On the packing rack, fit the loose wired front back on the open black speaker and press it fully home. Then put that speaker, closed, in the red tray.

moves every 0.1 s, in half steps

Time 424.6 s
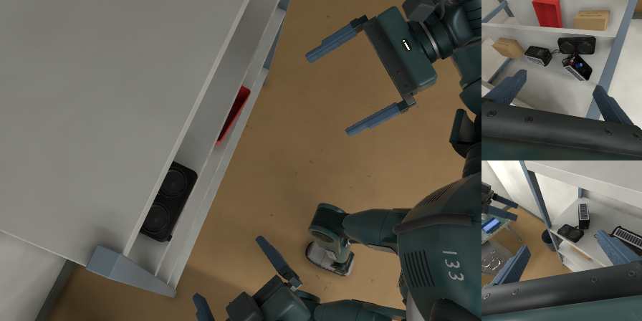C571 R545636319422553467457492590110e602655393 L513659260469568566429530436110e529676173

hold
hold
L500502504499504502500
L502504511500510504500e501504498
L504508519502514505500e504502495
L506512524503520510500e507500494
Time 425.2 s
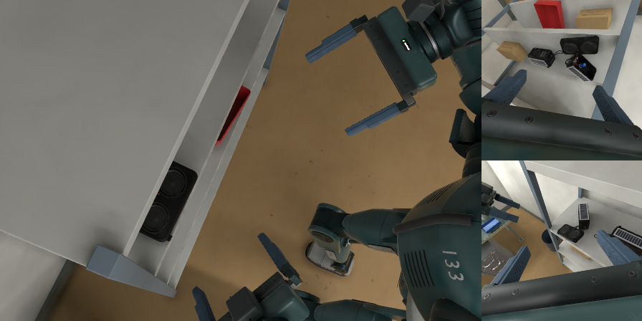C571 R545636319422553467457492590110e602655393 L513660262471567568426528440110e529677173

L507516531504526512500e507504492
L507518537507530516500e508508490
L506520539508532518500e509508488
L509522542511534521500e511506489
L512524546515536523500e513508490
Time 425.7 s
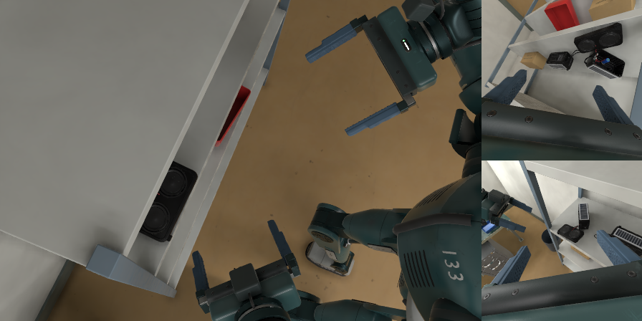C571 R545636319422553467457492590110e602655393 L515665271481560577409519463110e531678170

L512524546518536526500e513508488
L509526542519536529500e514506482
L508528540521532534500e515506484
L505528536527528536500e517508485
L503528531528522539500e518506481
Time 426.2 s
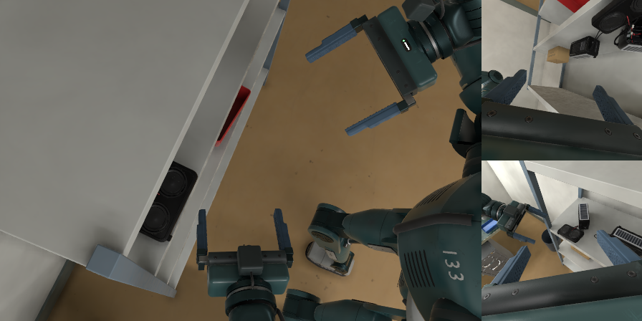C571 R545636319422553467457492590110e602655393 L517672284494543590400495496110e535680167

L499528525527516541500e517506483
L495528518529510541500e519506484
L489532511528504543500e519506484
L484534502524496544500e517504483
L481534495521488545500e517502485
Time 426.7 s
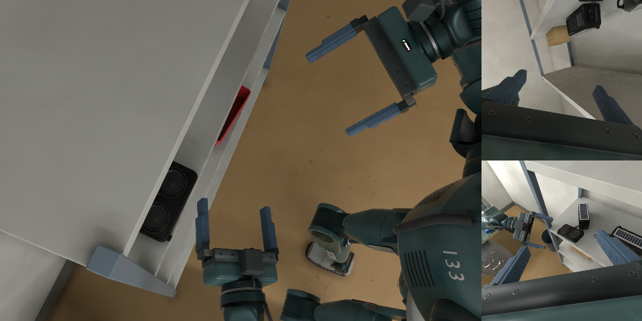C571 R545636319422553467457492590110e602655393 L516681289492514599412453499110e540682162

L479536488518484543500e517502485
L478538481513480544500e517500485
L476540474507476542500
L476540469504474540500
L477542465501472537500
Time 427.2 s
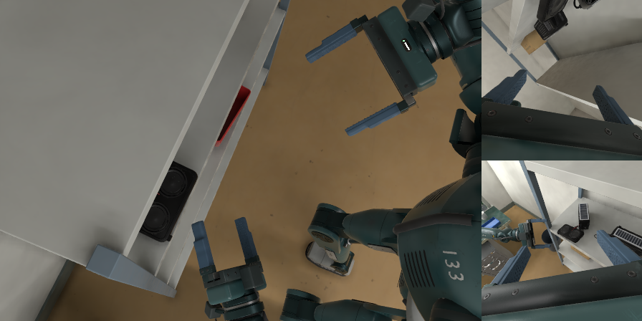C571 R545636319422553467457492590110e602655393 L510691283471496596439424478110e544682159

L480540462496472533500e513498490
L483536461493472529500e510494491
L484532464492476527500e509496493
L489530468491478522500e507498494
L492526471491482518500
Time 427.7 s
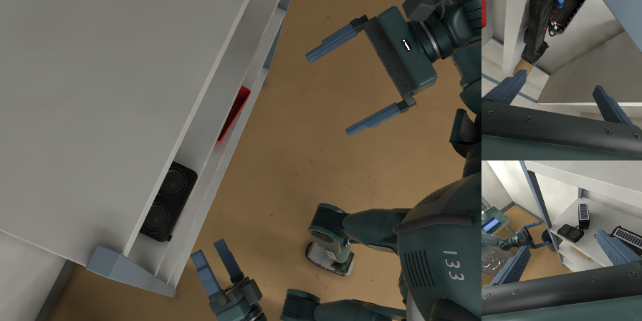C571 R545636319422553467457492590110e602655393 L506701273451491587468409472110e547682156

L494518476493486512500
L496514481495490509500
L497508490498494506500
hold
hold
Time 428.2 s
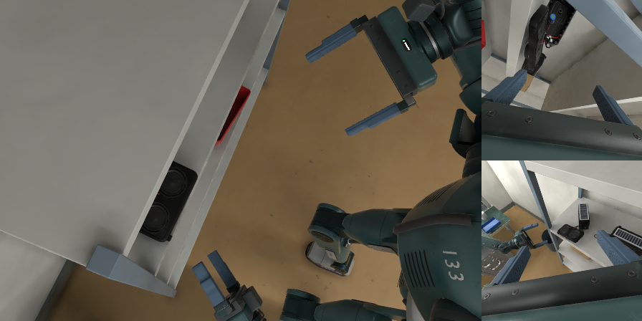C571 R545636319422553467457492590110e602655393 L505704269445490583478406473110e548682155

hold
R490512498500500500482 L499502502498500499460
R477528498501502498500 L498504506497498501460
R457550496499504497500 L496510509497498501460
R441568497497506497500 L493514512497498501460
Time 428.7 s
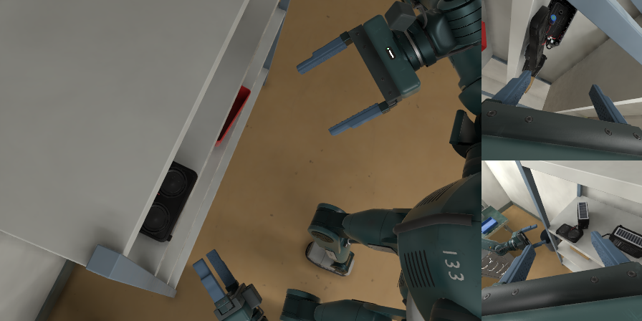C571 R542640319422553468458492590092e600658392 L505705270444490582478406474097e548683156

R433580496497506497500 L492518514497498501460
R429582494499506497500 L492518514497496503460
R429584494500506496500 L492518514497496503460
R429582494500506496500 L492518514497496501460
R429582496499506497500 L492516514497498501500
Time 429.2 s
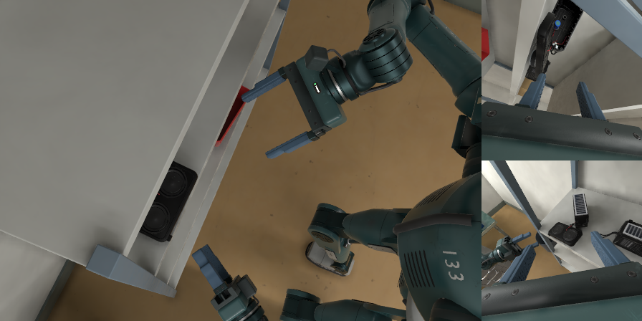C571 R522664317423556471463496593092e595671389 L502710274442492581481405476047e545688160

R429580496499506497500 L492516514495498502500
R425572494499506497500 L492516516495496502500
R419562494499506497500 L492518516
R410548495499504497500 L492518514497498501500
R402536494499504497500 L492518514497498503500
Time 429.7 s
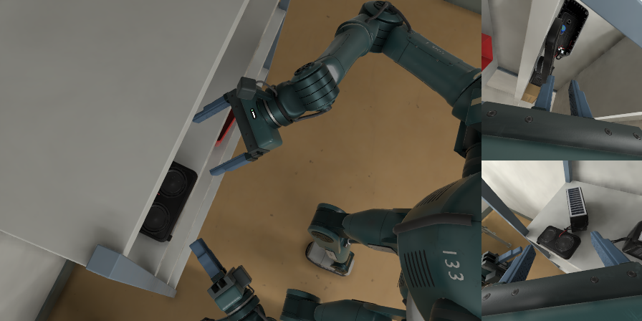C571 R500683316423559475467498594092e587681381 L500715278440493580483404479025e543693165

R395528494499504497500 L494516515497496503500
R393526495499506497500 L492518514495496502500
R393526495 L492516514
R395524494499504497500 L493514512497498501500
R397524494499504497500 L496512511497498501500
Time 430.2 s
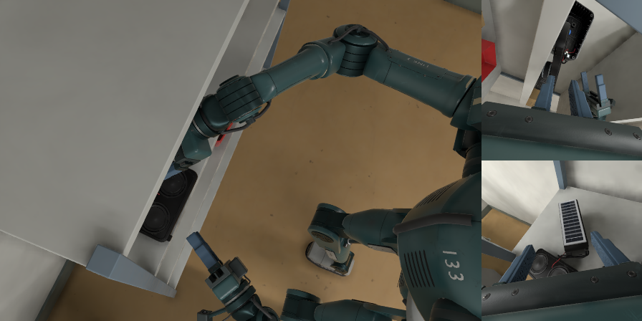C571 R472691314424561477471499596092e572680366 L498719282438494578485403482025e542697169

R405522495500504500500 L496508505497498501500
R428516498500504500500
R454508497 L500500500
R477502500
hold
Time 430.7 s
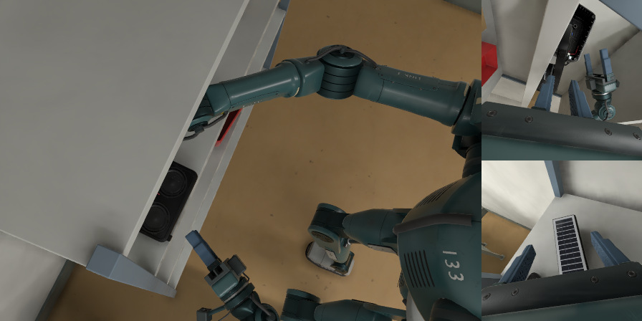C571 R455696313424562479473500596092e564677353 L498720283437495578486403482025e542698170

hold
hold
R497508501500500500494 L495502513
R495518502 L491502524
R495530502 L487502534e484510530
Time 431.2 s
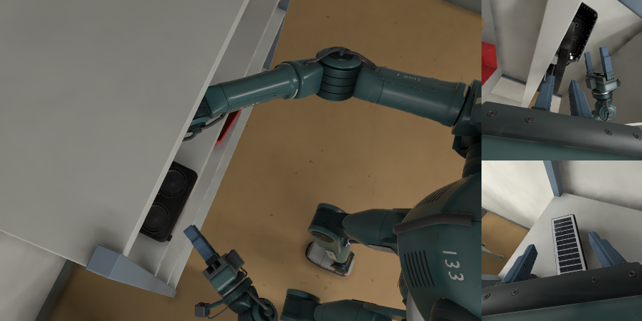C571 R454698314424562479473500596086e564677352 L496720286437495578486403482025e541699172

R495534502 L486502535e483510534
R494536504 L483502532
R492536503 L479502526
R493534502 L477498521
R496532500 L478498519
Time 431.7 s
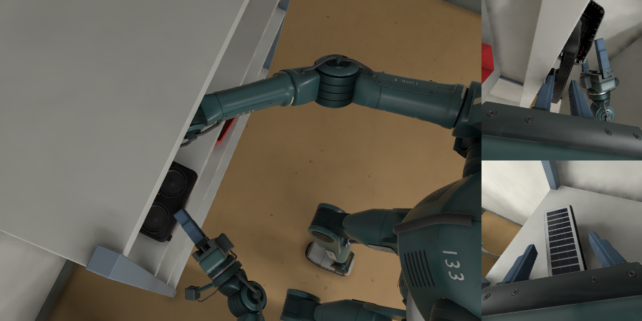C571 R453708314424562479473500596086e564681350 L491721294437495578486403482025e537702180

R496530500 L478498517
R496528500500500500468 L479494515
R496524499 L486490509
R498520499 L493484506
R497514501 L488474508
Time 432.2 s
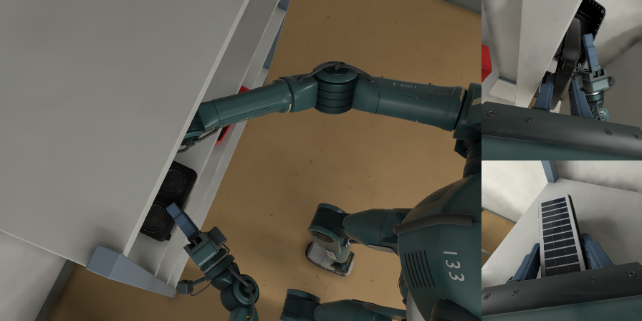C571 R452714314424562479473500596065e565684348 L488719296437496578485403483025e535701183

L485470511501500503500
L488474508
L487476506500500500475
R500502500498500499495 L490482505
L495490502
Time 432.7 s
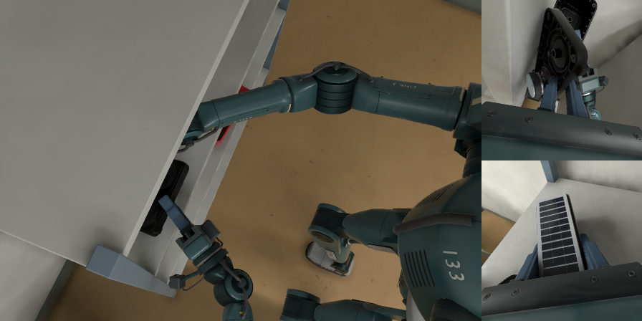C571 R452715314424562479473500596058e565684348 L484712299437495578487402482015e532699184

L497496501
hold
L502504501
L500500500
L500494500
L502488501
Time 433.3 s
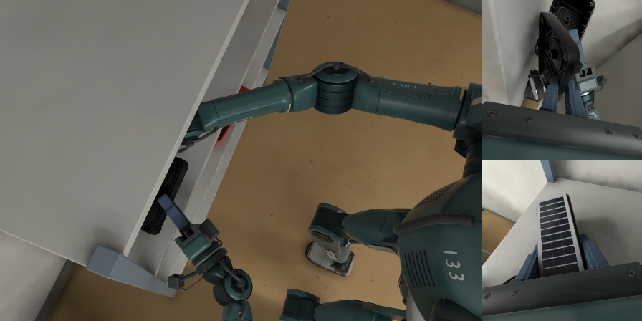C571 R452715314424562479473500596058e565684348 L484711299437495578486402483012e532698184

L500488500
hold
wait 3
R500500500
R500498500
R504494501500506500500 L504498501
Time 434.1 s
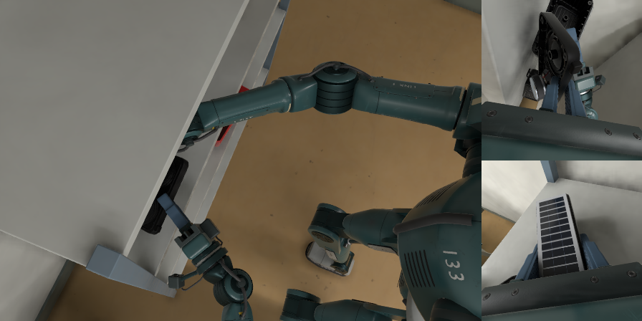C571 R452715314424562478473500596058e565684348 L484709299437495578486403483012e531697184

R509490505500512500500 L510498502
R515490510500520500500 L516498502
R520494514500526500500 L521500502
R523496513500528500500 L521500502
R524496516500528500500 L521500502
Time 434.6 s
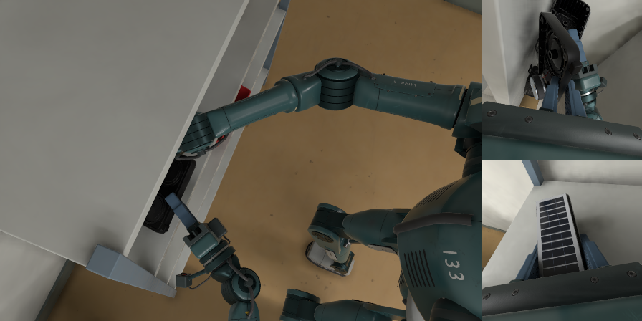C571 R456713317422562493492500600058e567686351 L488709299437495578486403482012e532698184

R526498516499530502500 L523498502
R527500515499530502500 L523500502
R525500514500530500500e501500503 L521500502
R523502513500528500500e496488505 L521500502
R518504509502520501500e497486507 L515498499
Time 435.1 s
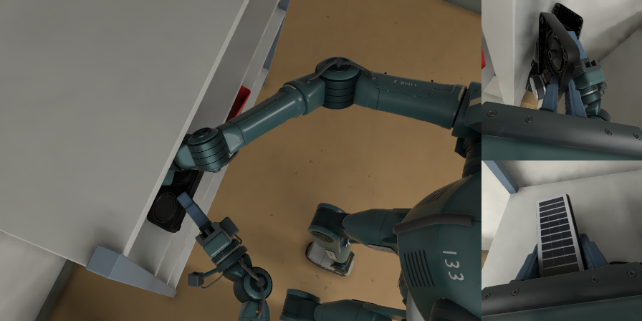C571 R463713321423562515519500598058e568687353 L494709300437495578486403483012e533699183

R511508504500510500526e498490506 L511498500
R504508501500504500500e499492504
R502506501e499492504
Re499494502
R500502500
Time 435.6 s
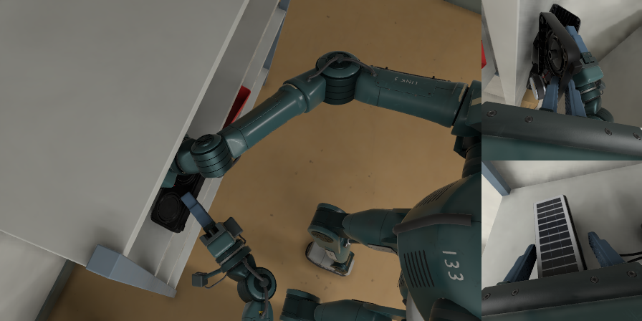C571 R464715322423561519524500597084e567684354 L495709300437495578486403482012e533699183

hold
hold
hold
R504488500500500500508e497484507 L500498500502500501500
R507474498e496466516 L501498498506502502500
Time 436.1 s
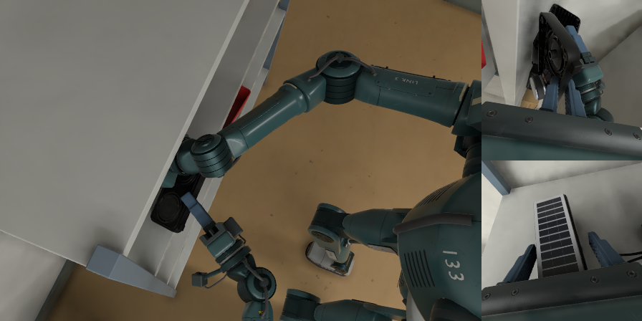C571 R465714322423561519524500597088e567683355 L495709300437495578486403482012e533699183

R512454496 L499494491514504501500
R518440498501500498518 L498492484523508500500
R526438504 L497492480530512501500
R536446512500498500500 L496492477534512500500e515510489
R553462529499494502500 L495490479536510497500
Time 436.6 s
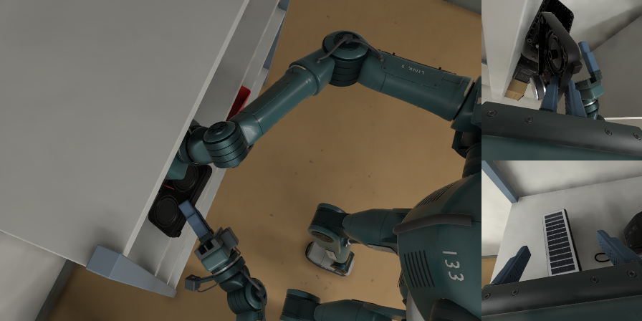C571 R471700322423561518523500597110e568676361 L494708295444477579485409463012e537702180

R568474546499492502500 L494490483535510492500
R577480556500492500500 L492490488534508485500
R579482556500492500500 L489488489533504483500
R581484557500492500500 L487488489531502480500
R583484558501492503500 L487492490528502479500
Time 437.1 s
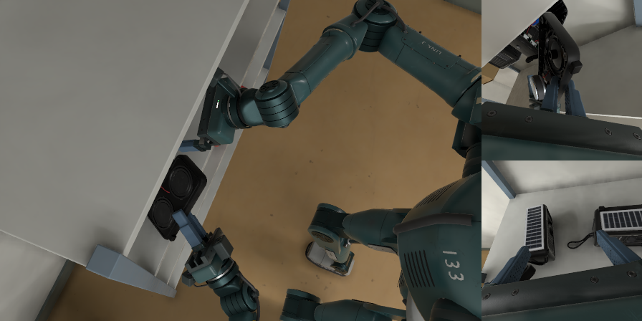C571 R491693336421560512516500599110e585675381 L492705291444461573471427438012e538705181

R581484557501492503500 L486492492526500476500
R578484554500492500500e592484557 L484490496523498473500
R578484554500492500500e596478550 L484490496522498470500
R576484553500492500500 L484490496521498467500
R561488543500494500500 L486492499519496469500
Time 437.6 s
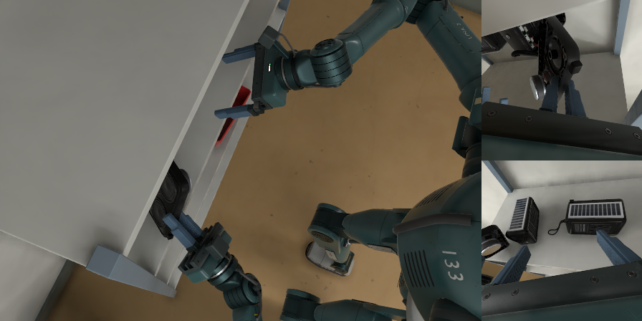C571 R511689349419559507509500600110e611672396 L488703290434461564457449425012e539708183

R539492528500496500500 L487494501517494468500
R518498514 L487496499515492467500
L487496499510490468500
L489496500509490467500e493500512
L489498502510490468500
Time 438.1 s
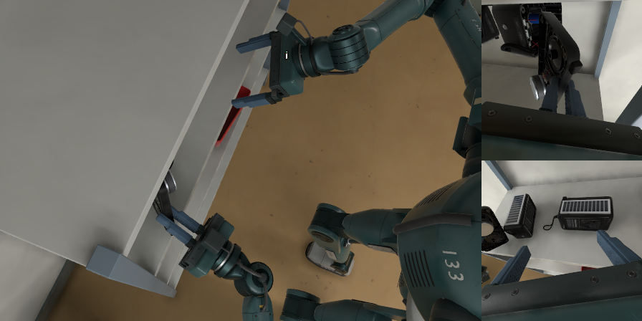C571 R518687354419559505507500600110e618670398 L484702290418479554451477416012e540710186

L489498502509490467500
L490498503507488466500
L491498501506488468500
L491500501506488468500
L490500503506488468500
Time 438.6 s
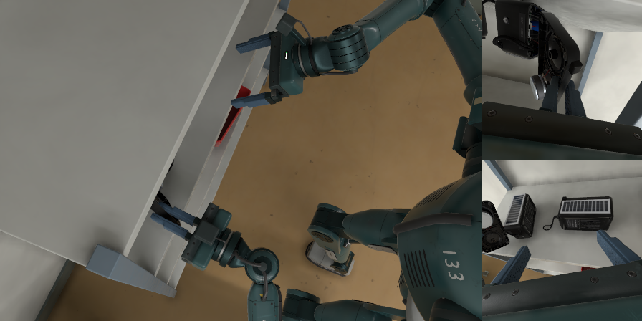C571 R518687354419559506507500600110e618670398 L481702290410500544456496410012e537710192

L490498503505488465500
L490500503503488465500
L489500502502486467500
L488500504502486468500
L488500504500488468500
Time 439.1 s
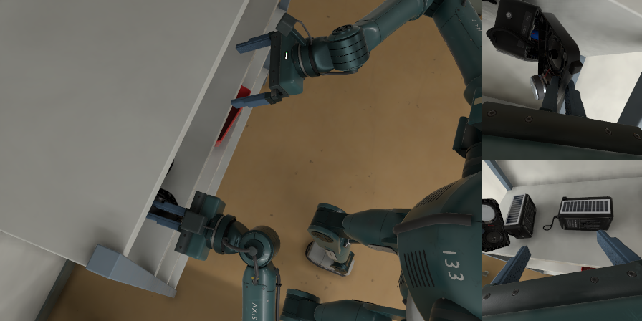C571 R518687354419559506507500600110e618670398 L478702291411531532470513405012e532709202

L486500503500488468500
L484500502500488468500
L483502504496490466500
L480502507491492467500
L476500508489494468500
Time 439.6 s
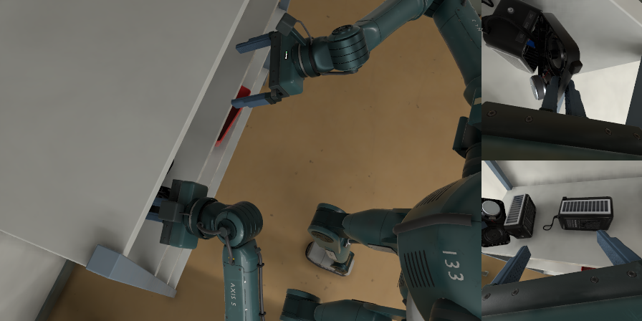C571 R518687354419559506507500600110e618670398 L473703292423559522485517403012e527703214

L475500510489496468500
L473500515483500472500
L471500519477506476500
L472500523475508482500
L472498523475510486500
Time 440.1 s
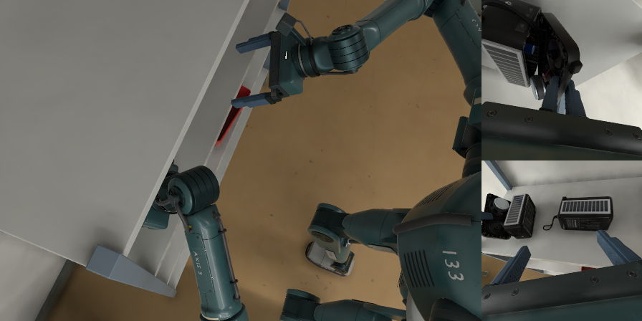C571 R518687354419559506507500600110e618670398 L466704296440579512486505401012e522692228

L478498517478508489500
L485498511486506492500
L493498506
hold
L500498500500500500500
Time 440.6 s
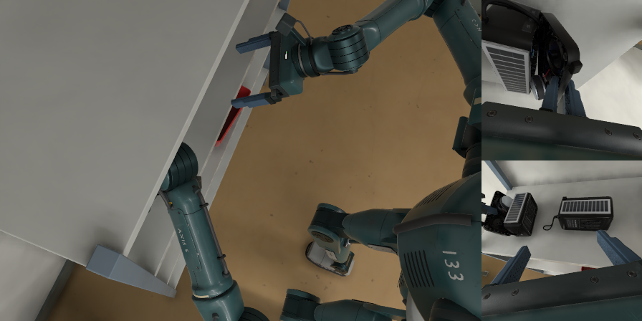C571 R518687354419559506507500600110e618670398 L462704299447585504481492402012e520685235

hold
hold
hold
hold
L495506507497506503500
L489514511493510506500
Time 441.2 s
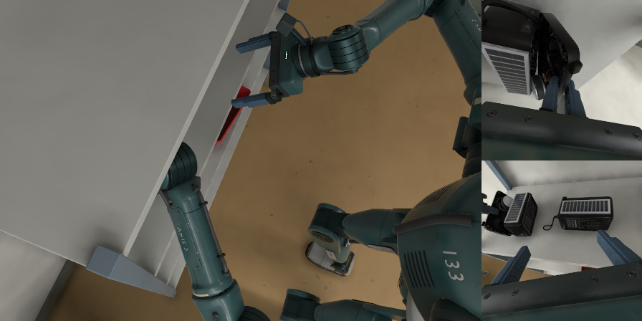C571 R518687354419559506507500600110e618670398 L461705300447584503478490403012e520685235

L489518513489508506500
L489520513484506507500
L489524513482502508500
L490526515480498507500
L492528514483496506500
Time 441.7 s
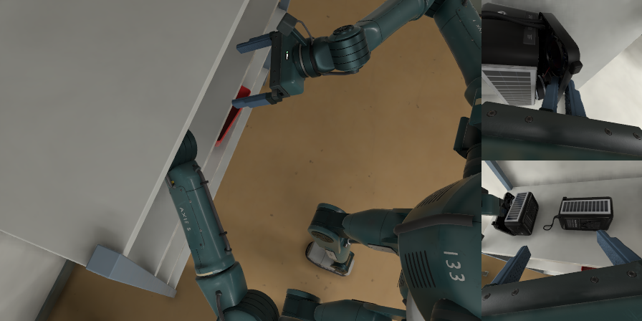C571 R518687354419559506507500600110e618670398 L459710304442581492476474406012e522683242

L492530510485496505500
L492526503
L494520500497498503500
L496520499
hold
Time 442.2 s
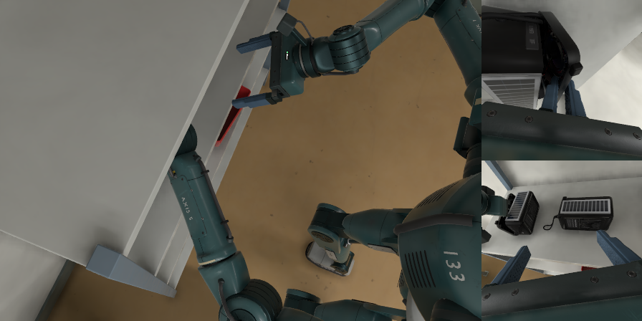C571 R518687354419559506507500600110e618670398 L458711305441580488477470408013e523681246

hold
L498512499496498499500
L499504497494498498500
L500498496493500497500
L500496496493500495500
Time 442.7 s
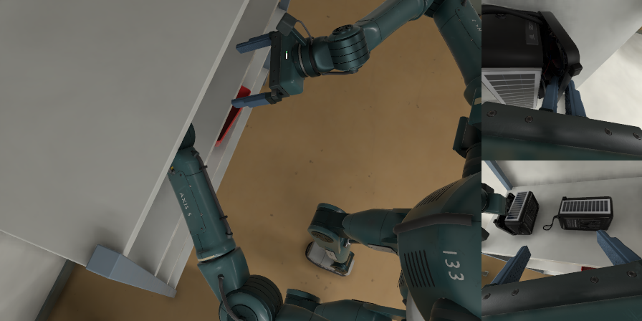C571 R518687354419559506507500600110e618670398 L458710305443581486476468408012e523680247

L500500496493500497500
hold
hold
hold
hold
L501504492506500500500
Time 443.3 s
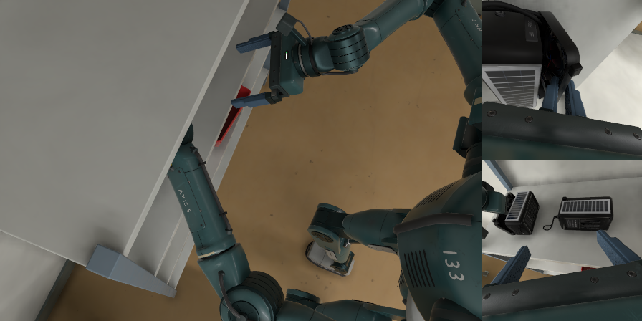C571 R518687354419559506507500600110e618670398 L458709305444581485476466409012e523678249

L502498488513500499500
L505492482520502499500
L507490483522502498500
L506488485522500498500
L504486489518500498500
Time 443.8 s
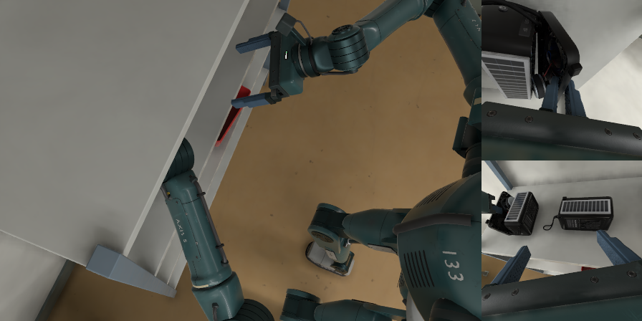C571 R518687354419559505507500600110e618670398 L459706302445583500475483405012e521683238

hold
L501496498
hold
hold
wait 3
L497506507499506508500
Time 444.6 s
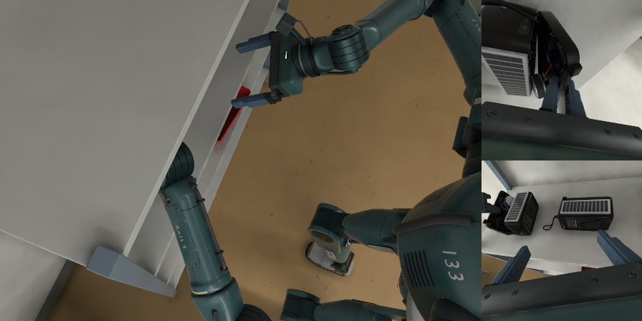C571 R518687354419559506507500600110e618670398 L459705301445584503475487404012e520684236

L495514513495510518500
L493520517487506516500
L493524519482502512500
L490530520480500507500
L487538516480498501500
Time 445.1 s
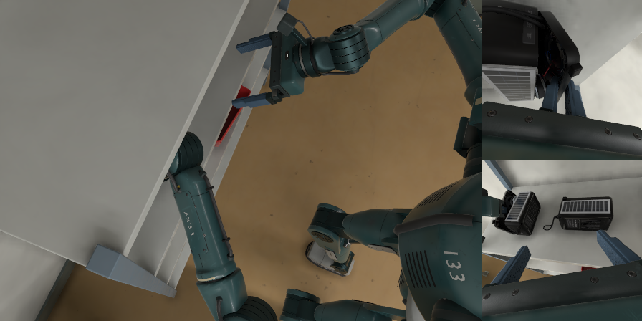C571 R518687354419559506507500600110e618670398 L458708305436577497473474407013e522684241

L487542512481496499500
L492542510486494499500
L498538499
L502538494493498495500
L506538490
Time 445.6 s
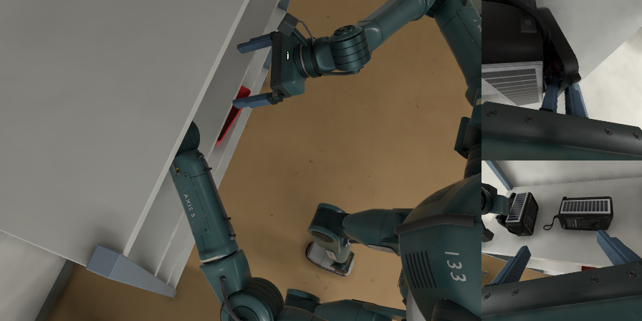C571 R518687354419559506507500600110e618670398 L456709307436576490474466409012e523681247

L511538487493498497500
L511538487
hold
hold
hold
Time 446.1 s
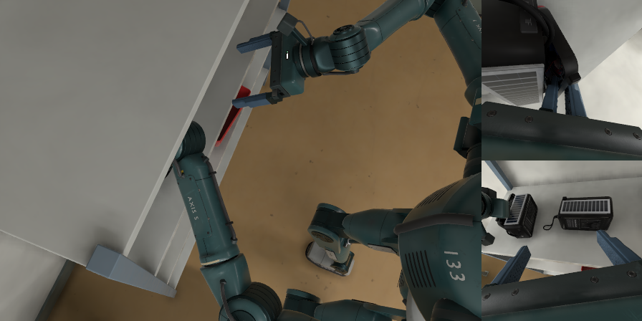C571 R518687354419559506507500600110e618670398 L457710307434574490476466409012e523683245

hold
hold
L497524490
L495518492494500489500
L495512492492500488500
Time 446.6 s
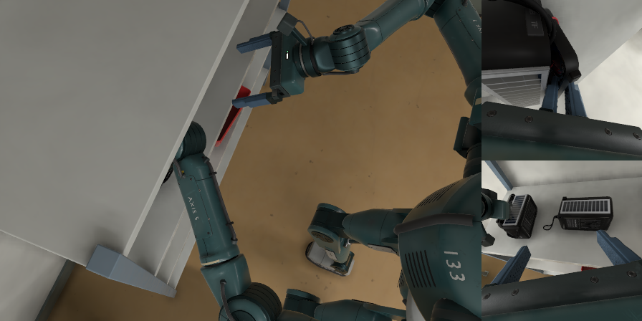C571 R518687354419559506507500600110e618670398 L457710307434575490475465410012e523683245

L492506493
L492502493
L494500493
L498500495498498495500
hold
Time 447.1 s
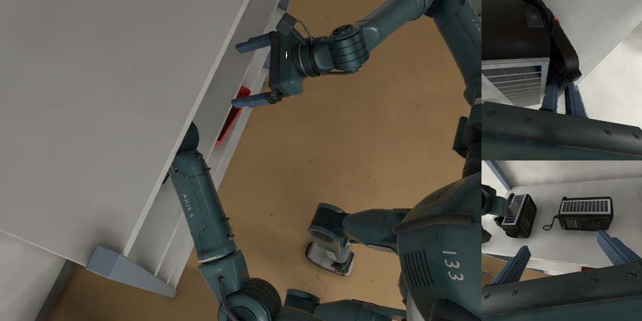C571 R518687354419559506507500600110e618670398 L456710306437577488473464411012e523680246

hold
hold
L502498494505500498500
L504494491512500496500
L504486489521500495500
